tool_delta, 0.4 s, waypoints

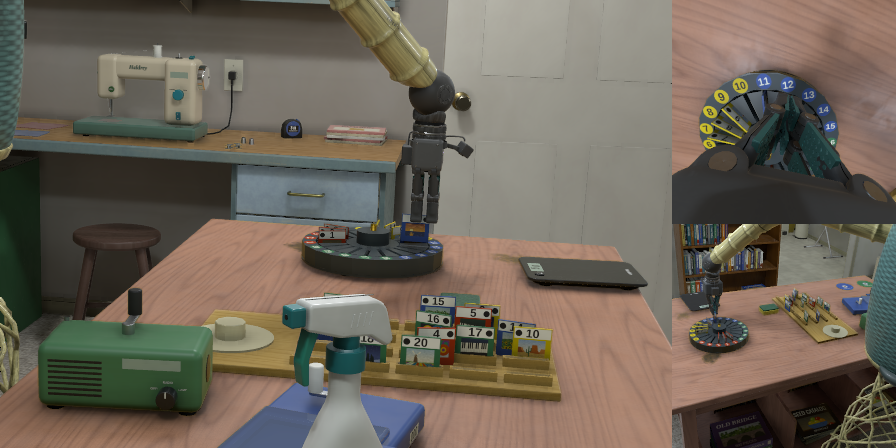R 187 406 2001, 0 100 0, -15 0 -99, 2. Base. Camera 1271, 1 21 98, 100 -4 0

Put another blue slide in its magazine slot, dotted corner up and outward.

R500500509500500500498
